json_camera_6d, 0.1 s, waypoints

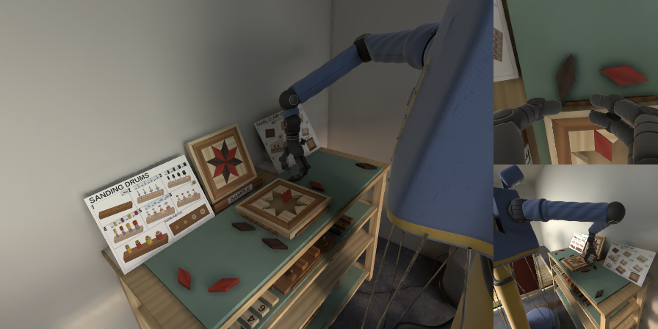R 226 45 1395, 10 89 45, 60 31 -73, 43, tips 0 -34 159, 15 32 160, -15 32 161. Camera 773, -10 -88 -46
{"arm": {"position": [0.226, 0.045, 1.395], "rotation": [0.791, -0.345, 0.505, 0.604, 0.310, -0.735], "gripper": 0.043, "thumb": [0.000, -0.034, 0.159], "index": [0.015, 0.032, 0.160], "middle": [-0.015, 0.032, 0.161]}}

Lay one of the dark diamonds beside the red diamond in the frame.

{"arm": {"position": [0.235, 0.036, 1.417], "rotation": [0.843, -0.322, 0.430, 0.527, 0.341, -0.778], "gripper": 0.043, "thumb": [0.000, -0.034, 0.159], "index": [0.015, 0.032, 0.160], "middle": [-0.015, 0.032, 0.161]}}
